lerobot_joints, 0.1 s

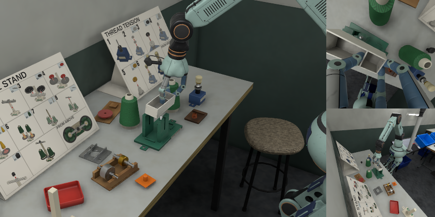R joints -26 34 89 -9 44 120, 514 241 137, 12 0 -99, 3 -100 0, 32, tips 0 -49 147, 9 8 149, -9 7 149. Torso joints 277. Base. Camera -98 1276 808, 45 -73 -52, -84 -54 3
{"j1.pos": -25.9, "j2.pos": 33.9, "j3.pos": 89.2, "j4.pos": -9.0, "j5.pos": 43.8, "j6.pos": 119.7, "grip.pos": 22, "thumb_x.pos": 0.0, "thumb_y.pos": -48.7, "thumb_z.pos": 147.3, "index_x.pos": 8.6, "index_y.pos": 7.5, "index_z.pos": 148.8, "middle_x.pos": -8.9, "middle_y.pos": 7.5, "middle_z.pos": 148.6, "t1.pos": 276.6, "forward.pos": 0.0, "left.pos": 0.0, "turn_left.pos": 0.0}

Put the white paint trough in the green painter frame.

{"j1.pos": -25.8, "j2.pos": 34.1, "j3.pos": 89.4, "j4.pos": -9.0, "j5.pos": 43.3, "j6.pos": 119.7, "grip.pos": 12, "thumb_x.pos": 0.0, "thumb_y.pos": -27.3, "thumb_z.pos": 143.3, "index_x.pos": 1.6, "index_y.pos": -6.8, "index_z.pos": 142.5, "middle_x.pos": -1.9, "middle_y.pos": -6.8, "middle_z.pos": 142.3, "t1.pos": 276.6, "forward.pos": 0.0, "left.pos": 0.0, "turn_left.pos": 0.0}
